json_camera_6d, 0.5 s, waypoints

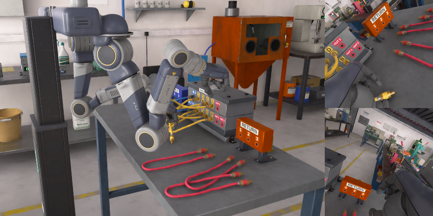R 187 -58 1088, 24 76 61, 90 -41 16, 20, tips 15 23 125, 15 71 126, 6 43 74, -10 40 66, -21 40 59. L 29 88 1421, 5 97 23, -100 5 1, 17, tips 15 -24 124, 16 -70 125, 6 -43 74, -10 -40 66, -22 -39 59. Base. Camera 1445, 0 -95 -31
{"right": {"position": [0.187, -0.058, 1.088], "rotation": [-0.370, -0.508, 0.778, 0.898, -0.410, 0.160], "gripper": 0.020, "thumb": [0.015, 0.023, 0.125], "index": [0.015, 0.071, 0.126], "middle": [0.006, 0.043, 0.074], "ring": [-0.010, 0.040, 0.066], "little": [-0.021, 0.040, 0.059]}, "left": {"position": [0.029, 0.088, 1.421], "rotation": [-0.001, 0.232, -0.973, -0.999, 0.049, 0.012], "gripper": 0.017, "thumb": [0.015, -0.024, 0.124], "index": [0.016, -0.070, 0.125], "middle": [0.006, -0.043, 0.074], "ring": [-0.010, -0.040, 0.066], "little": [-0.022, -0.039, 0.059]}, "base": [0.000, 0.000, 0.000]}

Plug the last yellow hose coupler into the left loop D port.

{"right": {"position": [0.187, -0.058, 1.088], "rotation": [-0.370, -0.508, 0.778, 0.898, -0.410, 0.160], "gripper": 0.020, "thumb": [0.014, 0.023, 0.124], "index": [0.015, 0.071, 0.126], "middle": [0.006, 0.043, 0.074], "ring": [-0.010, 0.040, 0.066], "little": [-0.021, 0.040, 0.059]}, "left": {"position": [0.046, 0.129, 1.459], "rotation": [0.001, 0.232, -0.973, -0.999, 0.050, 0.011], "gripper": 0.017, "thumb": [0.015, -0.024, 0.125], "index": [0.016, -0.070, 0.125], "middle": [0.006, -0.043, 0.073], "ring": [-0.010, -0.040, 0.066], "little": [-0.022, -0.039, 0.060]}, "base": [0.000, 0.000, -0.001]}
